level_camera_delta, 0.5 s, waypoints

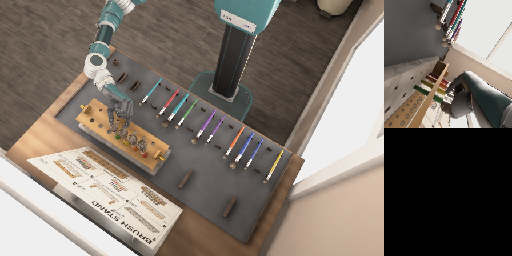R -196 958 394, -8 22 -97, 100 3 -8, 11, tips 15 28 124, 15 65 125, 6 44 69, -10 41 63, -22 40 57. Base. Camera 1083, 5 92 38, 100 -6 0

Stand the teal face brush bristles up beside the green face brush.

R566485567544509482499t500500500i500500500m500500504r500499503l501499502 B500500500
